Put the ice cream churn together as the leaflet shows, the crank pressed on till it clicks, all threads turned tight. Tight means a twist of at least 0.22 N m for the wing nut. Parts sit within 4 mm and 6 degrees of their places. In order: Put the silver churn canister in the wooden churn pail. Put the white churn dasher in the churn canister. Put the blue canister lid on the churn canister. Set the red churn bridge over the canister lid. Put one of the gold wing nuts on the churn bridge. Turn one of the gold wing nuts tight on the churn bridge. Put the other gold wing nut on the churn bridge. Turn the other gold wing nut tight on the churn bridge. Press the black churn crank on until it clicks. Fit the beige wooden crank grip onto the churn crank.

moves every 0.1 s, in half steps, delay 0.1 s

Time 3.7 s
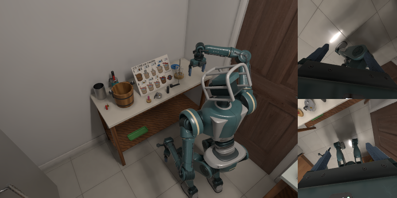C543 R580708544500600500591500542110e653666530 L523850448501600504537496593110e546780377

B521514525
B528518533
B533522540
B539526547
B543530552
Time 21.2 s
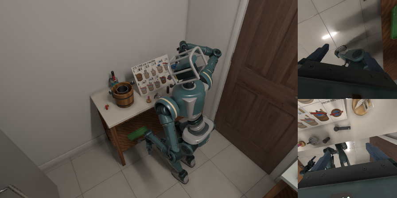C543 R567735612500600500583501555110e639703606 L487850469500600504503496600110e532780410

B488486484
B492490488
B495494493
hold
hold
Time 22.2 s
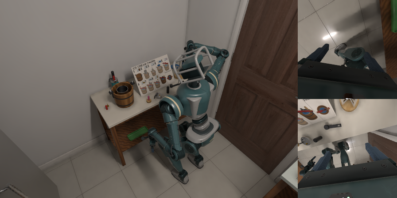C543 R577735614500600500586500550099e649703604 L492850472500600504507496600110e535780412

R478494572500518500460
R472490594500522500460
R467490609500526500460e446468516
R466490613502528499464e437466515
R468490608502526499500e433472515
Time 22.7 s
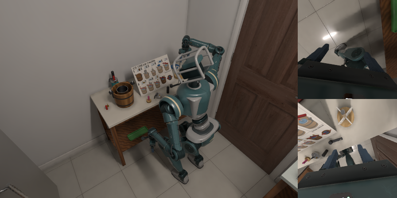C543 R570733639500600499595500531054e636696608 L492850473500600504507496600110e535780412

R471494599503524501500
R479506568503518501500
R488514537503512501500
R496512517
R500504504500502500500
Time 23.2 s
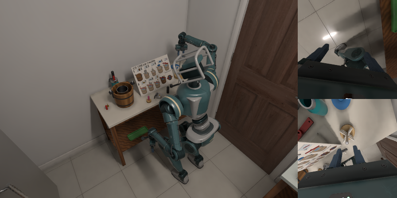C543 R565734655500600500599500516036e625694611 L492850473500600504507496600110e535780412

R500500500
hold
R501504502
R499522509
R499544513
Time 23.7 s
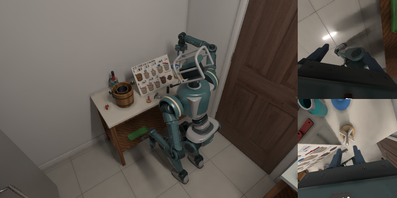C543 R565736656500600500599500516036e625695612 L492850473500600504507496600110e535780412

R500556511
R500558504
R500548500
R500532500
R500516500
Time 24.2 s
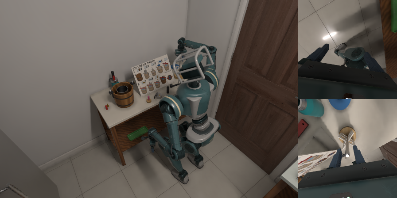C543 R565750658500600500599500516036e626700613 L492850473500600504507496600110e535780412

hold
hold
R500498500500500500464
hold
hold
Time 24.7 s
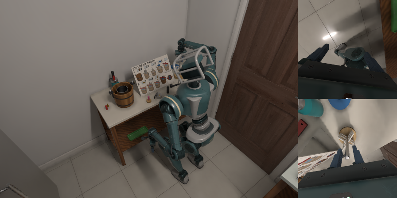C543 R565750658500600500599500516023e626700613 L492850473500600504507496600110e535780412

hold
hold
hold
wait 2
R499476498e498484494
R499448498
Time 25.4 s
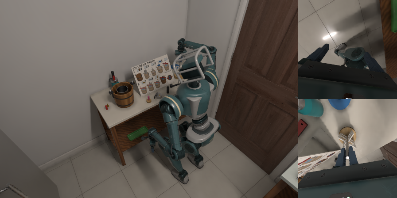C543 R566750658500600500599500516011e626699613 L492850473500600504507496600110e535780412

R500420500
R500408500
R499420498
R501446497
R502472499
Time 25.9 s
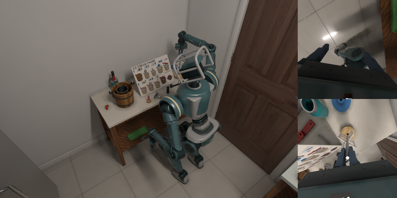C543 R565729657500600500599500516011e622692611 L492850473500600504507496600110e535780412

hold
hold
hold
R500498500 L500498500
R500490500e501486497 L500490500e500490500
R500478500e501474497 L500478500e500478500
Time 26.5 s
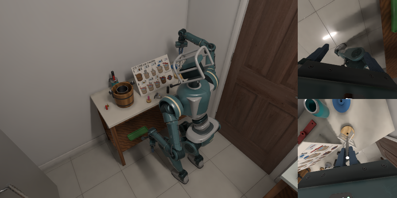C543 R565727657500600500599500516011e622690611 L492850473500600504507496600110e535779412

R500468500e502466499 L500470500e500468500
R500460500e500460500 L500460500e500462500
R500452500e499456498 L500452500e499458498
R500450500e497456499 L500450500e499458498
R500452500e499458498 L500454500e499458498
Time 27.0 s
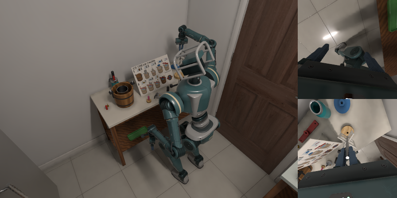C543 R565716657500600500599500516011e621679610 L492839473500600504507496600110e535768411

R500456500e500458500 L500458500e500458500
R500458500e502458499 L500460500e500458500
R500460500e502460499 L500460500e500460500
R500460500e502460499 L500460500e500460500
R500460500e502460499 L500460500e500460500
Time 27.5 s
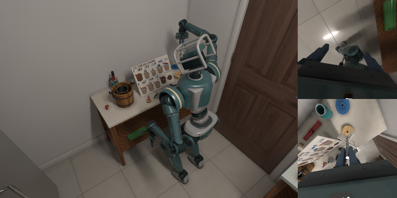C543 R565704657500600500599500516011e621668610 L492827473500600504507496600110e535757411

R500458500e502460499 L500460500e500460500
R500462500e502460499 L500462500e500460500
R500462500e502460499 L500462500e500460500
R500456500e500458500 L500458500e500458500
R500456500e500458500 L500458500e500458500
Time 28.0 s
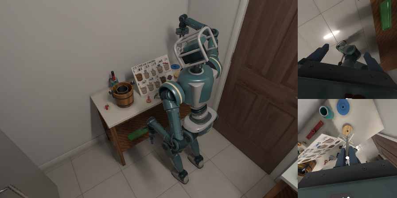C543 R565693657500600500599500516011e621656610 L492816473500600504507496600110e535745411

R500460500e502460499 L500460500e500460500
R500462500e502462499 L500462500e500460500
R500460500e502460499 L500460500e500460500
R500460500e502458499 L500460500e500460500
R500464500e503460501 L500466500e501460502
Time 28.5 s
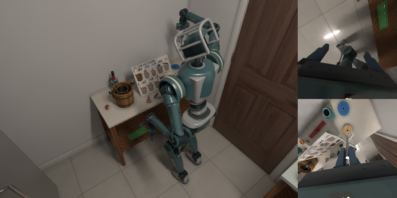C543 R565681657500600500599500516011e621645610 L492804473500600504507496600110e535734411

R500474500e505468502 L500476500e501466504
R500486500e504482500 L500486500e501480502
hold
hold
hold
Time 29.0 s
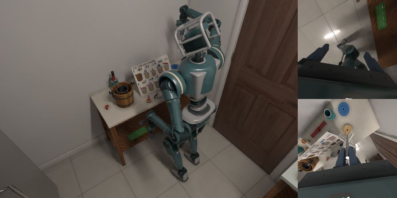C543 R566677657500600500599500516011e622641611 L492800473500600504507496600110e535729412

hold
hold
B501500503
B503499512
B506498525
B510497539
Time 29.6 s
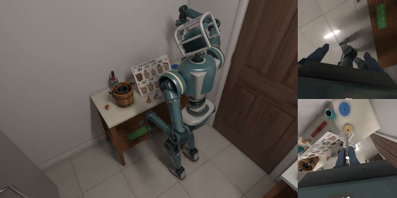C543 R561677658500600500598500519011e617641614 L492800471500600504505496600110e538729412

B513496551
B515495560
B516495567
B518495572
B518495572
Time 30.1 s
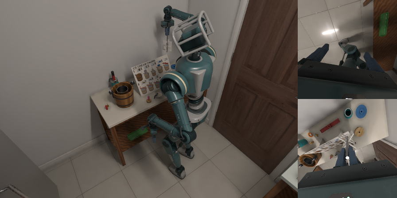C543 R522677658500600500592500540011e583641628 L495800461499600504483496598110e554729413

B518495571
R500498500 B516495565
R502496499501500502500 B514495559
B512496549
R502498499 B509497537
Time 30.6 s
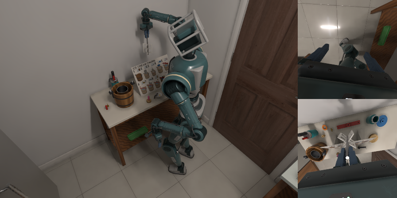C543 R478677648500600500579500561011e547641634 L501800451498600504459496591110e569729418

B506498524
B503499511
hold
hold
hold
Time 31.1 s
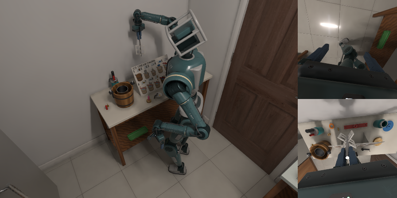C543 R467677644499600500575500566011e540641635 L503800449498600503453496588110e572729420

hold
R490500478500496500500
R479500455500492500500
R465500430500486500500
R454500408500482500500
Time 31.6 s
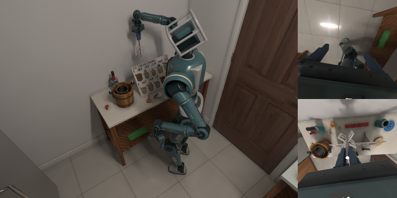C543 R464677638499600500572500569011e536640633 L503800449498600503453496588110e572729420

R451500399500480500500
R447500394500478500500e448482458
R447500394500478500500e445482450
R448500391500478500500e441488447
R447500394500480500500e442494443
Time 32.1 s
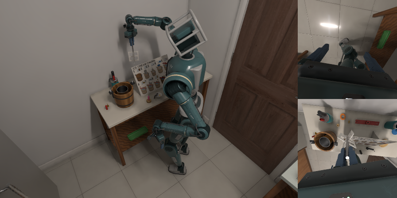C543 R450677609500600500557500582011e521636621 L503800449498600503453496588110e572729420

R448502396500480500500e439496435
R448502396500478500500e441498428
R449502393500478500500
R449508393500478500500
R452520401500478500500
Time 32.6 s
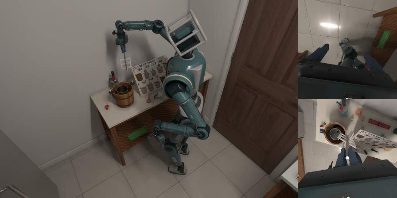C543 R435678580500600500539500592011e504637600 L503800449498600503453496588110e572729420

R458550418501478502500
R468578437501480502500
R481596467500482500500
R491602488500486500500
R498582501498492501500e496526519
